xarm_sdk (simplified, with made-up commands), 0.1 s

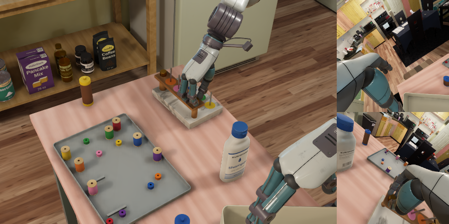R 477 -451 991, 1 0 -100, 98 21 1, 12, tips 20 41 152, 33 72 154, 8 74 154. L 687 157 1330, 0 0 -100, -100 0 0, 119, tips 22 14 152, 30 -130 154, 6 -130 154. Base. Camera 1052 411 1886, -35 -64 -68, -88 47 2
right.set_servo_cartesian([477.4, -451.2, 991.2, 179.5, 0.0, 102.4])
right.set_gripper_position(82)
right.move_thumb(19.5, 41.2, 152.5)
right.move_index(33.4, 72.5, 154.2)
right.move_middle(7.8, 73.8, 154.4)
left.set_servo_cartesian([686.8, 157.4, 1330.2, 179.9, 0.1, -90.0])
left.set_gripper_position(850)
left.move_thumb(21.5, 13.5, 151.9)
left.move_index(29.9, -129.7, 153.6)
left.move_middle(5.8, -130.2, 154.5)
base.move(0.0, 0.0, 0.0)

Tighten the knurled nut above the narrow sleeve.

right.set_servo_cartesian([477.4, -451.2, 991.2, 179.5, 0.0, 100.8])
right.set_gripper_position(0)
right.move_thumb(28.1, 64.9, 144.1)
right.move_index(31.3, 62.1, 150.3)
right.move_middle(7.7, 60.4, 148.0)
left.set_servo_cartesian([686.7, 157.6, 1330.4, 179.9, 0.0, -90.0])
base.move(-0.1, 0.1, 0.0)
